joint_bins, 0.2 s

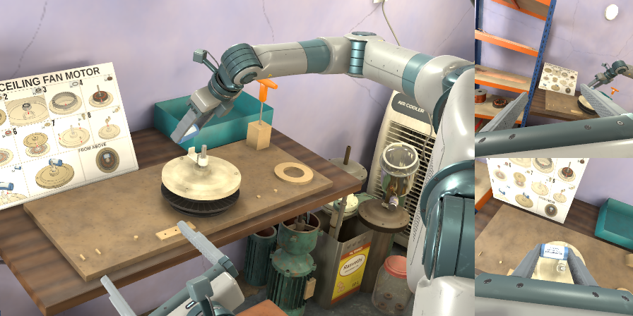R joints 71 58 -75 113 -131 84 74, 671 -383 215, 51 -19 -84, -33 -94 2, 61. L joints -6 20 16 144 -114 58 4, 502 202 307, 77 -63 -8, -55 -72 43, 128. Torso joints 760. Base. Camera 190 914 920, 23 -85 -48, -95 -31 10

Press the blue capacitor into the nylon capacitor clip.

121 129 127 126 119 133 150 97 128 128 128 128 128 128 128 255 128 128 128 128
